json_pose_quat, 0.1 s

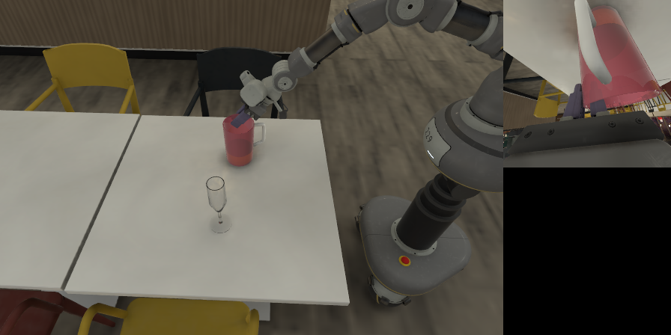R 787 -42 865, 65 1 -76, 0 100 1, 15. Camera 693 756 1524, 4 -67 -74, -100 -5 0
{"arm": {"position": [0.787, -0.042, 0.865], "rotation": [0.345, 0.002, 0.939, 0.005], "gripper": 0.015}}

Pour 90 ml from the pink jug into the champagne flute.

{"arm": {"position": [0.787, -0.042, 0.864], "rotation": [0.350, 0.000, 0.937, 0.000], "gripper": 0.000}}
